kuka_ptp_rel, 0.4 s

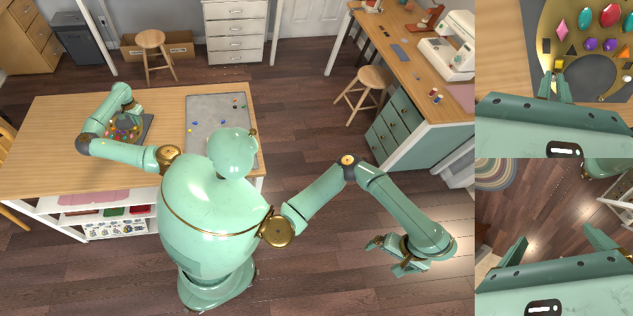R joints 129 13 62 108 15 132 3, 258 -565 193, 0 0 -100, 0 100 0, 110. L joints 95 121 -75 103 134 -111 35, 272 636 44, 0 0 -100, -27 96 0, 11. Torso joints 146. Base. Camera -139 -261 1009, 45 30 -84, 56 -83 0

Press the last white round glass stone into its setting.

L: PTP_REL {A1 0.54, A2 -0.08, A3 -1.73, A4 0.28, A5 -1.56, A6 1.84, A7 -0.59}
L: GRIP(6.9)
